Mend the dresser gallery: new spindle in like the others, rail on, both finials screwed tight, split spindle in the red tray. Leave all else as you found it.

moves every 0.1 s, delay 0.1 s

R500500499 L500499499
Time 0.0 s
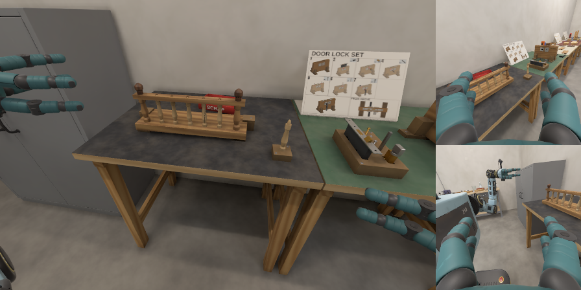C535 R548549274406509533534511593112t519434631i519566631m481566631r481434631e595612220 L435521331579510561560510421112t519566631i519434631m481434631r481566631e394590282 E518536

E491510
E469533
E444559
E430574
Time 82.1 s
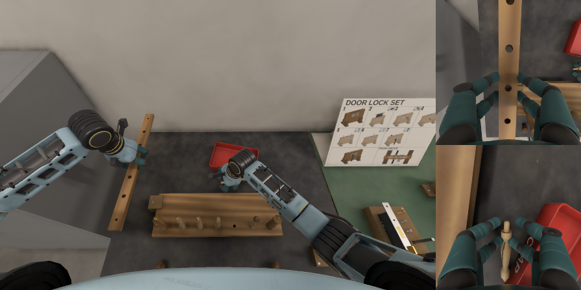C555 R508673329479597514478481596021t519481631i519518631m481507627r481484631e568612262 L433629327501598521600499500023t518520631i519480631m481480631r481519631e384582257 E500555

R501475497
R501471497
R501469497
R501469497
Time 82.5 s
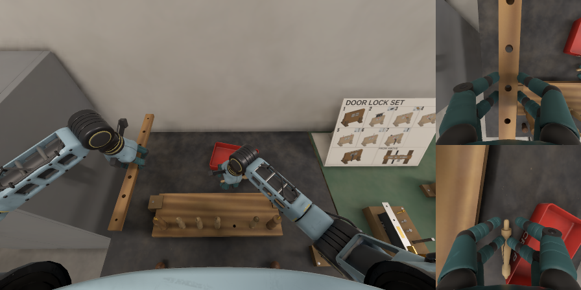C555 R508665329478597515478481596021t519481631i519519631m481501625r481489629e569612262 L433629327501598521600499500023t518520631i519480631m481480631r481519631e384582257 E500555

R501476498
hold
R500493499
hold
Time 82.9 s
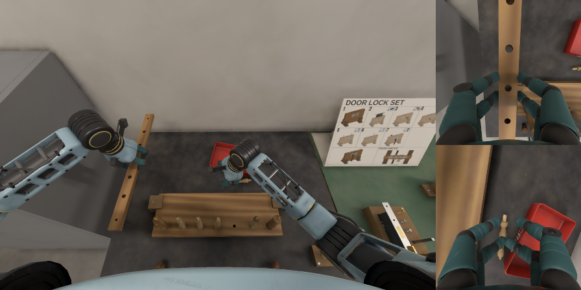C555 R508660328479597514478481596021t519481631i519519631m481501625r481489629e570612262 L433629327501598521600499500023t518520631i519480631m481480631r481519631e384582257 E500555

hold
R502505499499501499500t500499500i500501500m500503501r500497500
R503510499497501497500t500498500i500502500m500520506r500490502
R504515500496501496500
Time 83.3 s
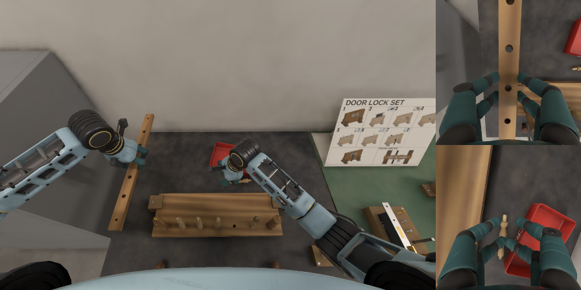C555 R508661328480597513479482596023t519480631i519519631m481505626r481487629e569612263 L433629327501598521600499500023t518520631i519480631m481480631r481519631e384582257 E500555

R505516500495501495500m500516505
R505517500495502495500
R505517500495502495500
R504516499495502496500
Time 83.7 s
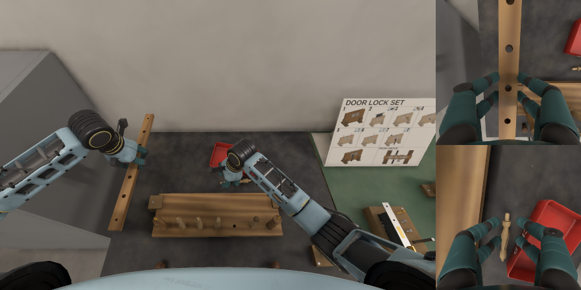C555 R510667328486599508480490597025t519479631i519520631m481520631r481480631e567611265 L433629327501598521600499500023t518520631i519480631m481480631r481519631e384582257 E500555

R503515499496501497500
R503514499498501498500
R502513499
R501513499
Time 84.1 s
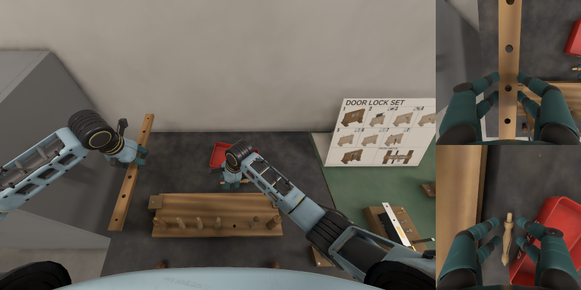C555 R510672329488599505480493598025t519479631i519520631m481521631r481480631e565611266 L433629327501598521600499500023t518520631i519480631m481480631r481519631e384582257 E500555

R501512499
R501512499
R501511499
R501509499
